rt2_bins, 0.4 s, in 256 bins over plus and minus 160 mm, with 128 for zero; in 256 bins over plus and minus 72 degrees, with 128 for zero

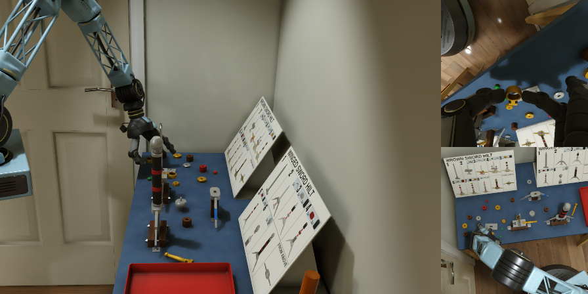R 623 226 57, 19 -24 -95, 87 50 5, 28, tips 0 -28 158, 30 107 171, 0 23 160, -30 106 171. Camera 113 -1361 791, 42 82 -37, 90 -44 4

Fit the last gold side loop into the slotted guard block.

0 109 70 166 128 128 164 234 128 129 128 128 125 130 128 126 127 128 124 131
